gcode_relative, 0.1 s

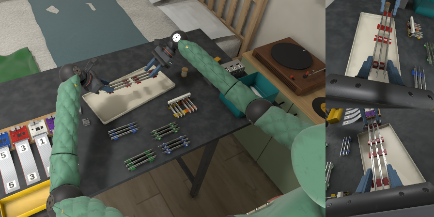R 984 -46 116, -9 74 -67, 99 12 0, 38. L 959 165 115, 9 -74 -67, -99 -12 -1, 38. Camera 43 385 1058, 57 -32 -76, -41 -91 7

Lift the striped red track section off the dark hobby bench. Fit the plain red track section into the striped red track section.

T1 G91 G1 X-0.5 Y1.7 Z0.0 A0.0 B0.0 C0.0 S0.0
T2 G91 G1 X0.0 Y0.0 Z0.0 A0.0 B0.0 C0.0 S28.2
